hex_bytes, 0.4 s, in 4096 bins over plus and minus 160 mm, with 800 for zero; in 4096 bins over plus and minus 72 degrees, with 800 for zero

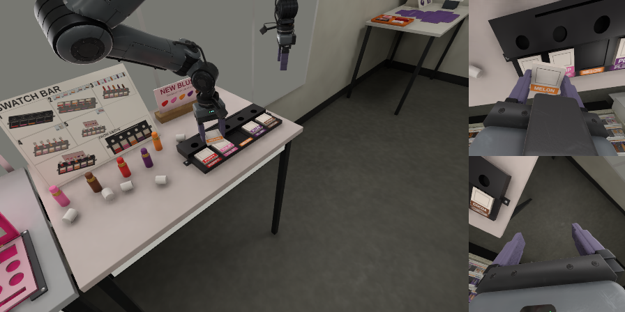R 193 418 1064, 0 100 0, 3 0 100, 94. L -96 504 670, 0 100 0, 93 0 37, 59. Base. Camera 598, -3 67 74, 100 4 0

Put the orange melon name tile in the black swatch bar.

8008008008008008000009D7C869447FF80460879E800800800
